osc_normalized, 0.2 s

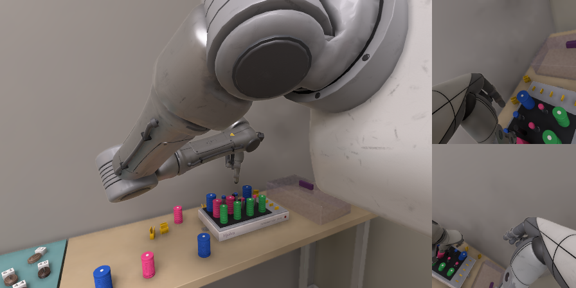R 485 -180 530, 0 0 -100, 100 0 0, 104, tips 9 -10 133, 25 112 135, 7 113 135, -11 113 131. L 601 -37 170, 0 -1 -100, -88 47 -1, 33, tips 13 -17 134, 16 -85 135, 7 -47 80, -11 -43 71. Base. Camera -109 379 466, 88 -42 -21, -43 -90 -2

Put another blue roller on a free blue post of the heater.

[0.000, 0.000, 0.000, 0.000, 0.000, 0.000, -1.00, 0.000, 0.000, 0.000, 0.000, 0.000, 0.000, 0.000, 0.000, 0.000, 0.000, 0.000, 0.000, -0.152, 0.233, -0.071, 0.004, -0.006, 0.058, 0.37, 0.000, 0.000, 0.000, 0.000, 0.000, 0.000, 0.000, 0.000, 0.000, 0.000, 0.000, 0.000, 0.000, 0.000, 0.000]
